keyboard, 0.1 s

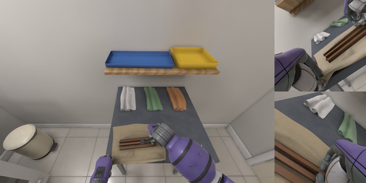R 81 617 240, 1 99 -17, -9 17 98, 1, tips 18 34 106, 19 56 108, 7 45 62, -10 44 55. L -129 612 115, 0 96 27, 0 27 -96, 0, tips 16 -44 122, 20 -57 125, 4 -55 124, -13 -52 122. Base. Head 0 45. Camera 631, 0 70 71, 100 0 0

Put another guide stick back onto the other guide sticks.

R> z4 thumb 0 -1 0
